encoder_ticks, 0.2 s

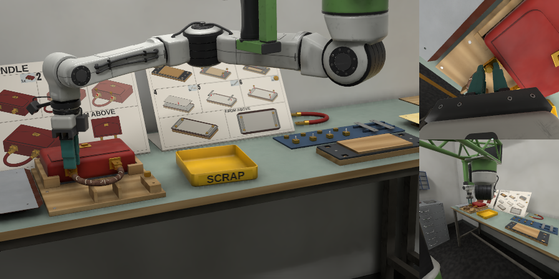R joints -24 93 -97 70 95 -85 -138, 735 519 63, 0 0 -100, 78 -62 0, 20. Torso joints 293. Base. Camera -758 1048 563, 82 -50 -28, -53 -85 -4
1774,3102,949,2843,3124,1085,480,20,293,0,0,2048

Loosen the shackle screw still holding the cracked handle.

1773,3104,946,2841,3128,1086,808,20,294,0,0,2048
